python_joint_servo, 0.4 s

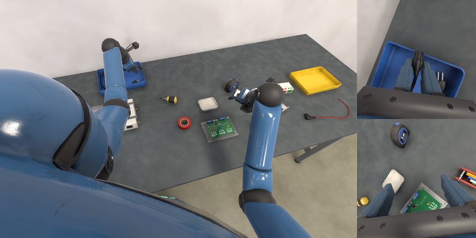R joints -24 28 105 2 -99 -154, 613 27 140, 50 25 -83, 5 -96 -26, 94. L joints 43 44 62 19 -84 105, 625 620 62, 48 0 -87, -49 -83 -27, 22. Torso joints 576. Base. Camera 92 35 690, 48 28 -83, 50 -87 0
right.servo_j([-0.415, 0.489, 1.827, 0.030, -1.727, -2.696])
right.gripper.move(0.094)
left.servo_j([0.746, 0.769, 1.080, 0.334, -1.466, 1.835])
left.gripper.move(0.022)
torso.move(0.576)
base.move(0.000, 0.000, 0.000)

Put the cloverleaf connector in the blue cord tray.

right.servo_j([-0.415, 0.488, 1.826, 0.031, -1.726, -2.697])
left.servo_j([0.734, 0.796, 1.018, 0.268, -1.485, 1.865])
left.gripper.move(0.000)
